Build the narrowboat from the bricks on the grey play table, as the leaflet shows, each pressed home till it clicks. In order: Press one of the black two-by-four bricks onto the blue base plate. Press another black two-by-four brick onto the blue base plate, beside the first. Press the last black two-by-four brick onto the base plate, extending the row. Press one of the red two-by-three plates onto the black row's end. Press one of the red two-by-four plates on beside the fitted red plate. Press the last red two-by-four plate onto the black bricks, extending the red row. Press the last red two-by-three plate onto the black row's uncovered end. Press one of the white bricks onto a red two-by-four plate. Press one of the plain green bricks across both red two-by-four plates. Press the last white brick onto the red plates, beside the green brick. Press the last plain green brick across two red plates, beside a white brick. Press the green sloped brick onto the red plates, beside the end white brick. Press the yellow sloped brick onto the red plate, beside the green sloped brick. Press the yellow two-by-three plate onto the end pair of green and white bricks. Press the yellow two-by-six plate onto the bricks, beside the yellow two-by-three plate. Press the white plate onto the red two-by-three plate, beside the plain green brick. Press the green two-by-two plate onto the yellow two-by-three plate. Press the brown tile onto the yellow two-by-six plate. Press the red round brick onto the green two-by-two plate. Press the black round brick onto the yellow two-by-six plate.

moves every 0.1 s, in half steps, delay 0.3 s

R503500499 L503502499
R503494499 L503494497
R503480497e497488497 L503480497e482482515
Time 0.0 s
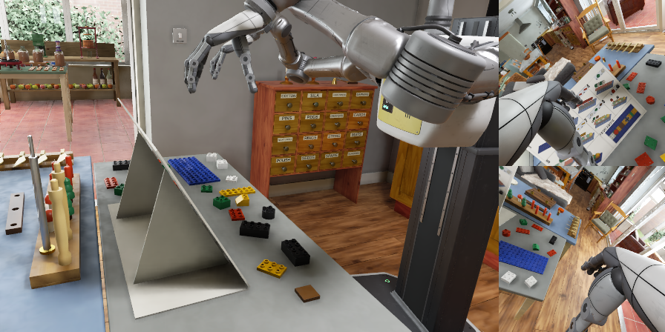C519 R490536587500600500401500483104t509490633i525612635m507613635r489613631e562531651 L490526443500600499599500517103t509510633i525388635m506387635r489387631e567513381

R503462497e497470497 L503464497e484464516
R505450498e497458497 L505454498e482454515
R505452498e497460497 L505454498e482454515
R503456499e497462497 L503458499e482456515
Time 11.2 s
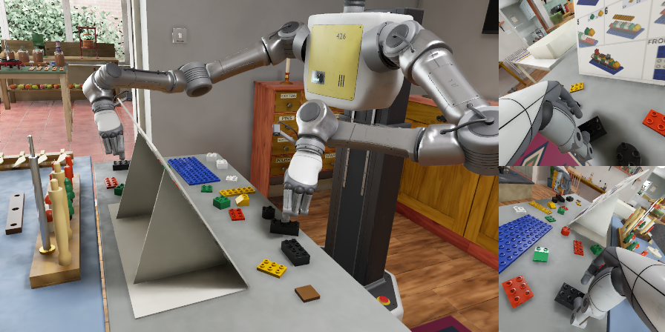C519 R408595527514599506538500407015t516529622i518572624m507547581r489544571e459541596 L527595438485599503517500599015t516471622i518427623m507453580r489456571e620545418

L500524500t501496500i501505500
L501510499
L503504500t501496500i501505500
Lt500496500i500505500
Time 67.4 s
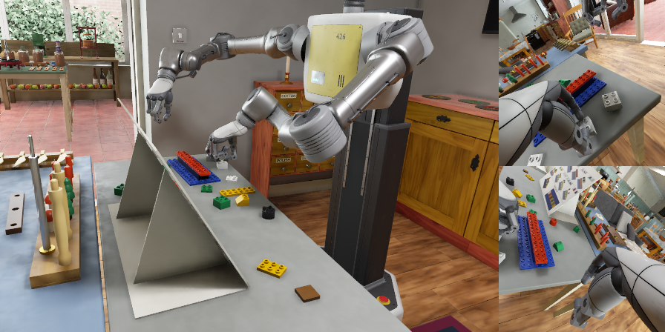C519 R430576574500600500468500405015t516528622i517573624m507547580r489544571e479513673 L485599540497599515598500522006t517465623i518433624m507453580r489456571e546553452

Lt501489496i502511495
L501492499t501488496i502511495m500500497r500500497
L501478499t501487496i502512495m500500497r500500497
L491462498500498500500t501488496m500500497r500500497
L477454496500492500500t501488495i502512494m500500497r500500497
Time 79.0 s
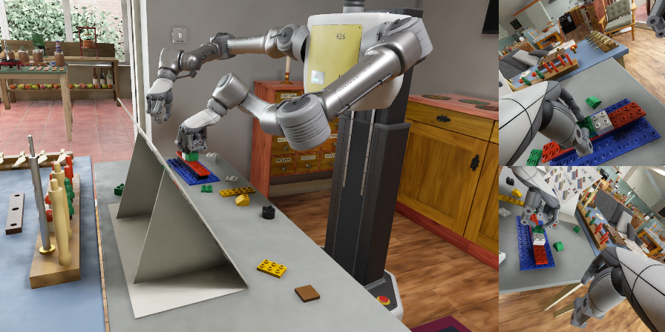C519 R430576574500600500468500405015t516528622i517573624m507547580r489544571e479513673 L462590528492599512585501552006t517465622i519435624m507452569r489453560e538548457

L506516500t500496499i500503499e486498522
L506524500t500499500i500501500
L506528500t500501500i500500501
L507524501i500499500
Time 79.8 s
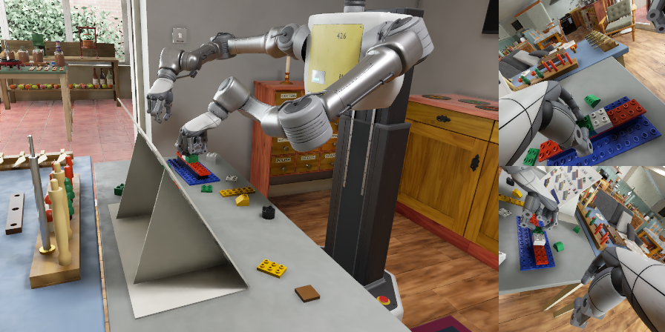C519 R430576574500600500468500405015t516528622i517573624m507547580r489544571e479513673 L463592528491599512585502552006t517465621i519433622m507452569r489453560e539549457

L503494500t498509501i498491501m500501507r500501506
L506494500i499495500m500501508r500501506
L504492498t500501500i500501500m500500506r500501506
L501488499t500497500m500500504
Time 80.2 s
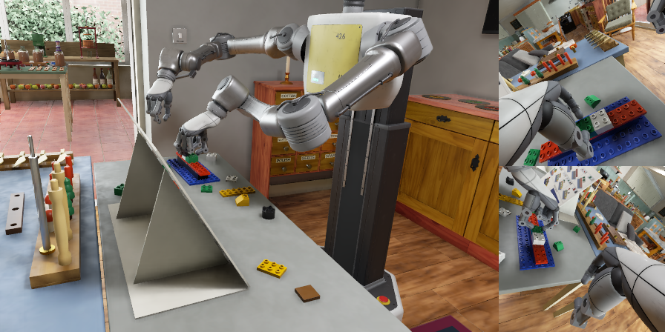C519 R430577574500600500468500405015t516528622i517573624m507547580r489544571e479513673 L462591528492599512585501552014t516471622i518428624m507453571r489455563e539548457

L501484499r500501503
Lm500500502r500501502
L504496498
hold
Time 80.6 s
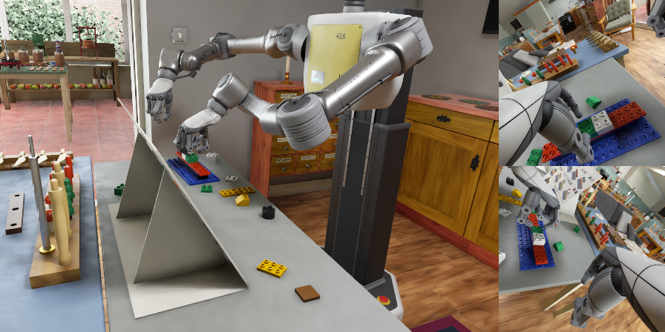C519 R430576574500600500468500405015t516528622i517573624m507547580r489544571e479513673 L462589528492599512585501552016t516473623i518427624m507453579r489456570e538548457

hold
R503504481 L506496505500504500500
R502508462501500499500 L509492514500510500500
R499510435500500497500 L514492526500516500500e476486524
R496512414498500496500 L518498537501524499500e476486524
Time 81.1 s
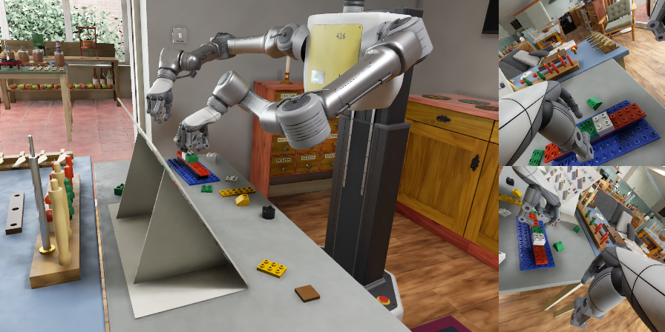C519 R430576574500600500468500405015t516528622i517573624m507547580r489544571e479513673 L463588528492599512585501552015t516472623i518427624m507453580r489457571e538547457

R495512397498500496500 L521502548501530499500e477490525
R495512388498500496500 L526506552500534500500e479492527
R496512384498500496500 L527508556500536500500
R496512384498500496500 L529508558501536501500
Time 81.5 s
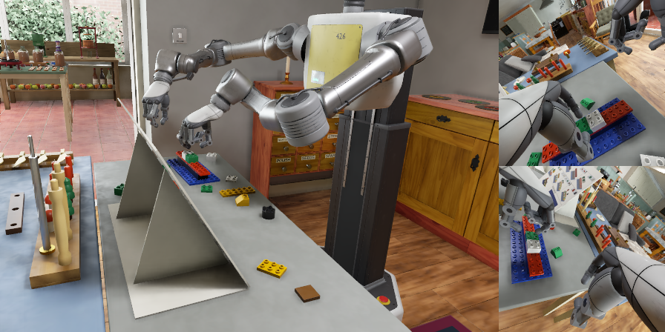C519 R429578562502600500468500405015t516528622i517573624m507547580r489544571e473522664 L465586533494599513591500542015t516472623i518427624m507453580r489457571e537545457

R496512384497500497500 L527512556503534500500
R495512386497500497500 L526516552503532500500
R493514387497500497500 L521522546500528500500
R492516386497502497500 L519524536500524500500
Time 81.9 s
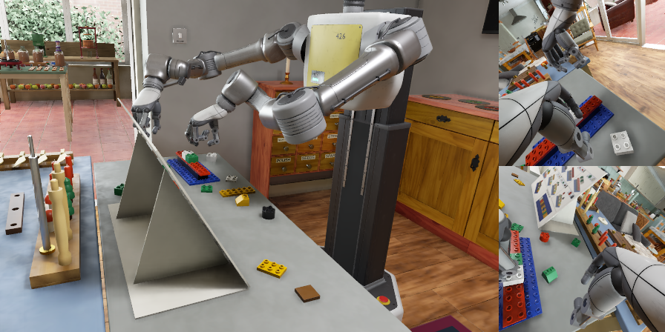C519 R428581539506600499469501405015t516528622i517573624m507547580r489544571e464533643 L470588545497599514598500518015t516472623i518427624m507453580r489457571e535545459

R495518386498502496500 L513526522501514499500e485500526
R493518387498500496500 L509524511503508500500
R492520389497500497500 L504514504
R494526393496502499500
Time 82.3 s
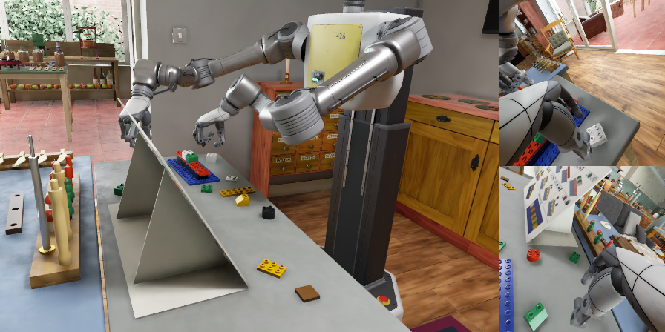C519 R426583515509600498469501405015t516528622i517573624m507547580r489544571e459539620 L474592555500599514600500498015t516472623i518427624m507453580r489457571e535546461

R496530405496502499500
R496534424497502497500
R497534452
R499532477
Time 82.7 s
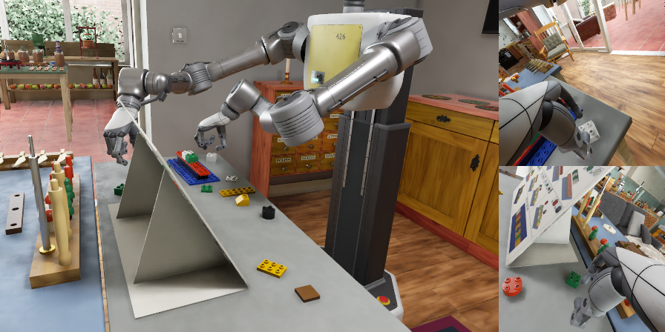C519 R424588491513599497469501405015t516528622i517573624m507547580r489544571e459541596 L475595557501599515600500494015t516472623i518427624m507453580r489457571e535547462

R500518494 L503502500
hold
R501502501
hold
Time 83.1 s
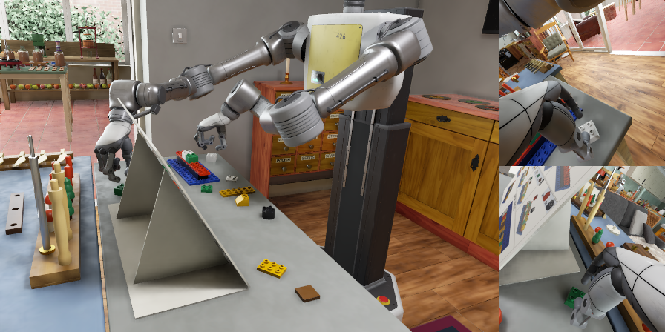C519 R424594480515599496468501405015t516528622i517573624m507547580r489544571e462543583 L475595557501599515600500494015t516472623i518427624m507453580r489457571e535547462

L503504497
L503516497
L505526497t500497500i500502500
L504522498t501494500i501506500
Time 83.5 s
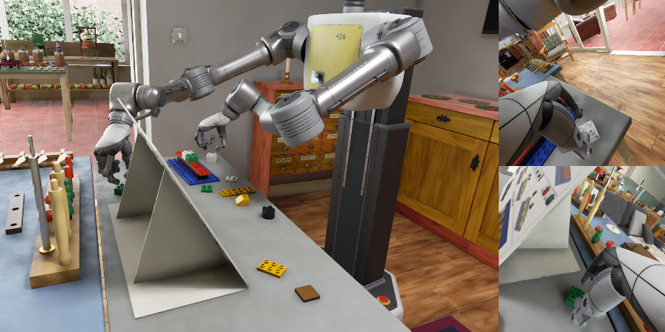C519 R423595480514599496468500405015t516528622i517573624m507547580r489544571e462543584 L475595557501599515600500494015t516472623i518427624m507453580r489457571e535547462

L504512498
Lt501494500i501506500
Lt501494500i500506500
Lt501494500i500505500
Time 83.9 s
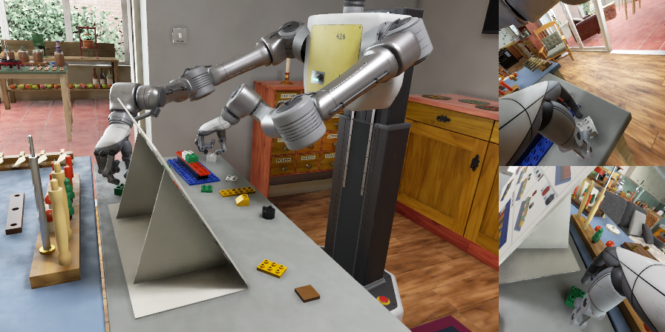C519 R423595480514599495468500405015t516528622i517573624m507547580r489544571e462543584 L475599556501599515600500494011t516469623i518430624m507453580r489457571e536549462

Lt500496498i500503498
Lt501492496i502507495m500500497r500499498
Lt501488495i502512494r500500497
L503498500t501487495i502513494m500500496r500500497
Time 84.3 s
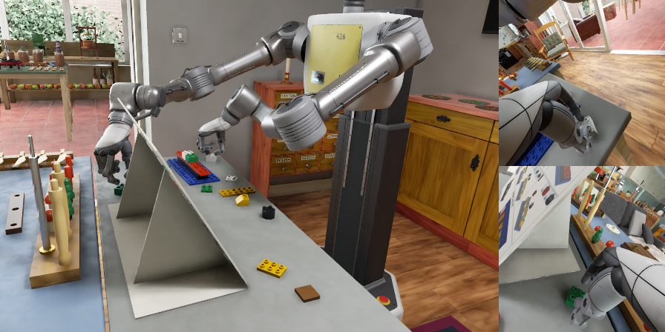C519 R423595480514599495468500405015t516528622i517573624m507547580r489544571e462543584 L475599556501599515600500494004t517465624i518434625m507453580r489457571e536549462

L503484500t501487495m500500497r500500497
L501466496t501489496i502511495m500500497r500500497
L499446486500494500500t500493498i501507497m500500497r500500497
L497434473500488500500t500494498i501506497m500500497r500499497e475458504
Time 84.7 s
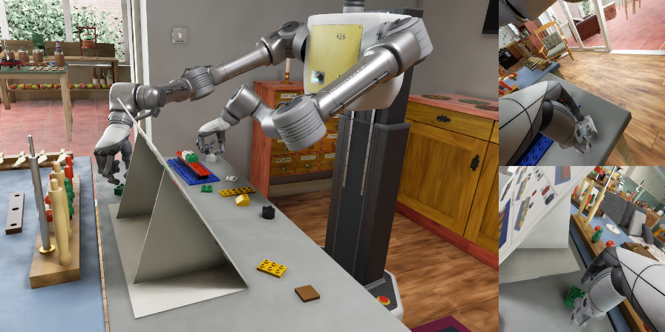C519 R423595480514599495468500405015t516528622i517573624m507547580r489544571e462543584 L475599556501599515600500494004t517464623i518434624m507453577r489457569e536549462

L493434454500480500500t500494498m500500497r500499497
L488442436500474500500t500493498i501508497m500500497r500499497
L484456419499466499500t501491497i502509496m500500497
L482472409499462499500t501490497i502510496m500499497r500499498
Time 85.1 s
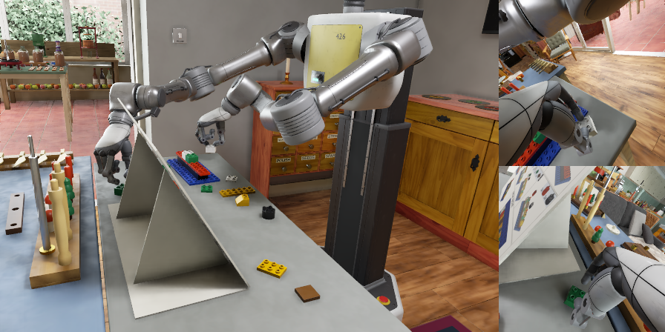C519 R423595480514599495468500405015t516528622i517573624m507547580r489544571e462543584 L475589554500599515600500498005t517464623i518434624m507453573r489456565e534544460

L482490406499460501500t501489496i502511495e505492486
L483504410499462501500t501488495i502512494m500499499r500499499
L486518423497466500500t501487495i502513494r500499499
L489530440499474499500t501487495
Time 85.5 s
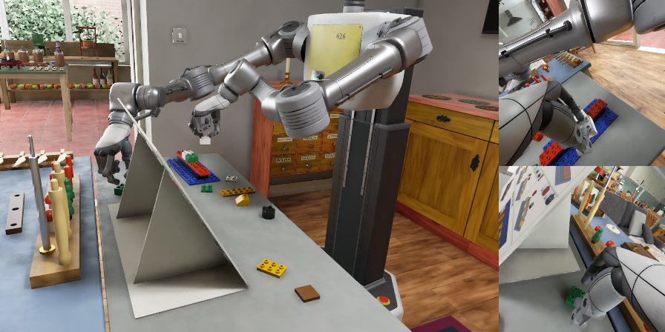C519 R423595480514599495468500405015t516528622i517573624m507547580r489544571e462543584 L471579538497599515598500521005t517464623i519434624m507453569r489455561e537540452

L494534462500484500500t501487495
L499530480t500491497i502509496
L501520493499498501500t500494498i501506497
L503510497t500494498
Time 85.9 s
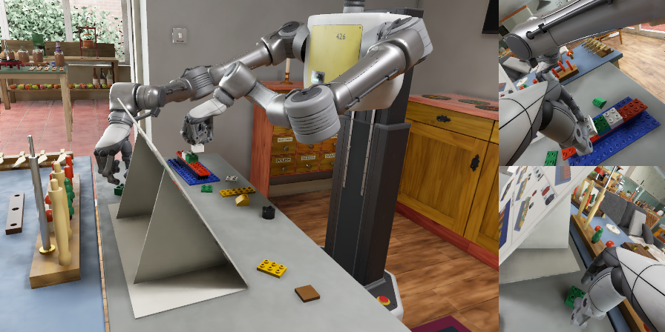C519 R423595480514599495468500405015t516528622i517573624m507547580r489544571e462543584 L467582522494599514590500544005t517464623i518434624m507452568r489454560e542542448

Lt500494498r500500501
Lt500494498
Lt500494498
Lt500494498
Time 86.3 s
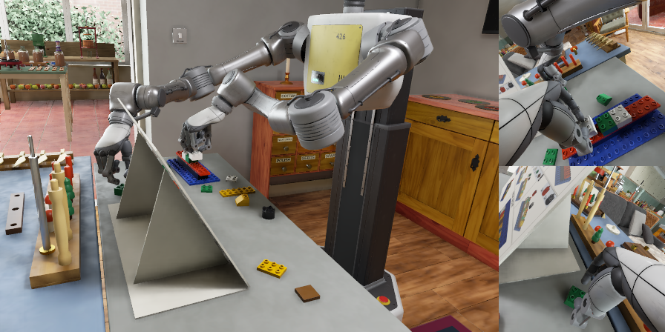C519 R423595480514599495468500405015t516528622i517573624m507547580r489544571e462543584 L467586520493599513588500547005t517464623i518434624m507452568r489454560e543544447

L503502500500498500500t500494498m500500501
L500510506500494500500t500494498
L501518511500492500500t500494498
L500520508t499494498
L501516501t499494498
L503510500t499494498
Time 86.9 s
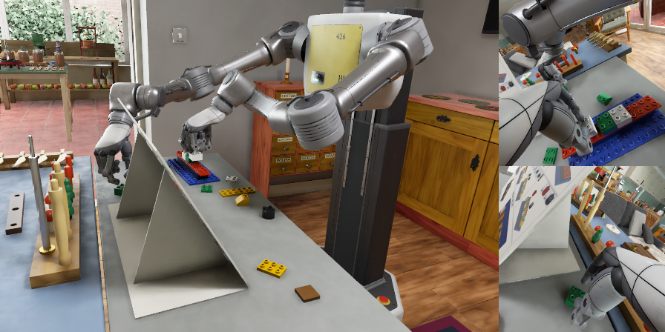C519 R423595480514599495468500405015t516528622i517573624m507547580r489544571e462543584 L467587520493599513588500548005t517464623i518434624m507452569r489453561e543545448

L503506500t499494498
L503504500t499494498
L503506500t499494498e481492518
L504510498t499494498
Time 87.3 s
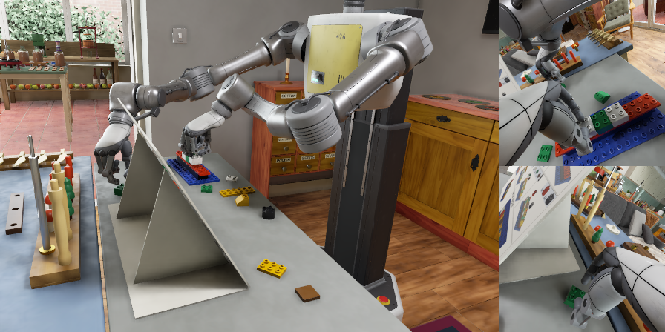C519 R423595480514599495468500405015t516528622i517573624m507547580r489544571e462543584 L466590521493599513587500550005t517464623i518434624m507452569r489453561e543547450

L504516498t500495498i501505498
L506524500t500498500i500502500
L506528500t500500501i500500501
L506526500t500501501i500499501
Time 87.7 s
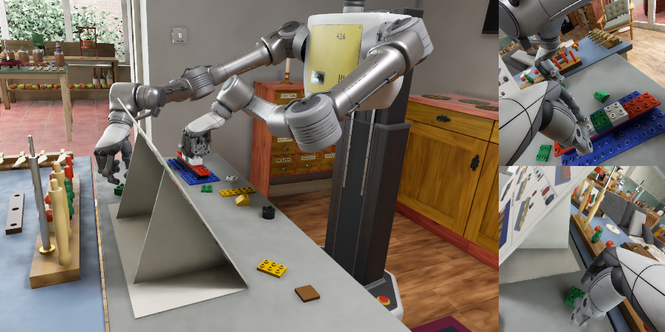C519 R423595480514599495468500405015t516528622i517573624m507547580r489544571e462543584 L466591521492599513587500550005t517465623i518434624m507452569r489453561e542546450

L506524500t500502501
L504512498i500498501
L503502497t499505501i499496501
L501498499t498510501i498492501m500501503r500501503
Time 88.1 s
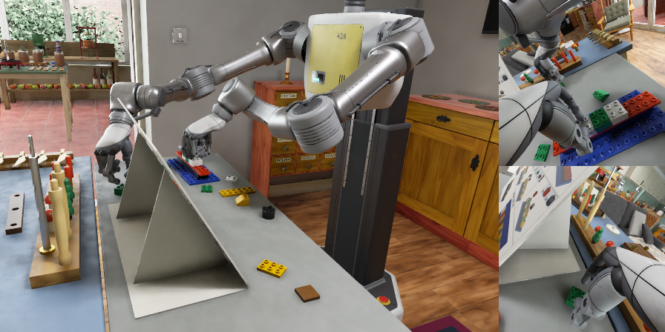C519 R423595480514599495468500405015t516528622i517573624m507547580r489544571e462543584 L466592521491599513587501550005t517464622i518433623m507452569r489453561e543547450

L501496499t498510501i498491501m500501506r500502506
L504494498t499508501i499493501m500501508r500503507
L504492498t500501500i500500501m499500506r500501506
L503488500t500497500i500503500m499500505r500501504
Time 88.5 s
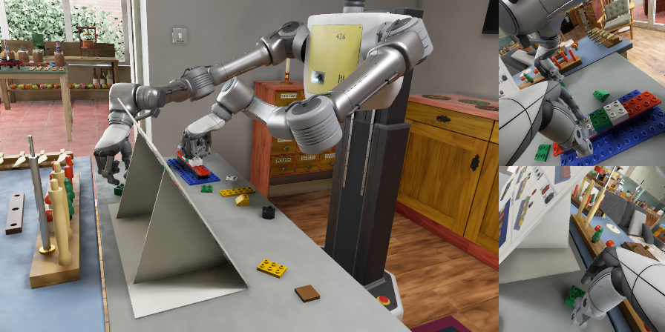C519 R423596480514599495468500405015t516528622i517573624m507547580r489544571e462543584 L466591521493599513587500550011t517468622i518430623m507452570r489454562e543547450

L501484499
L503488500
Lr500500501
hold
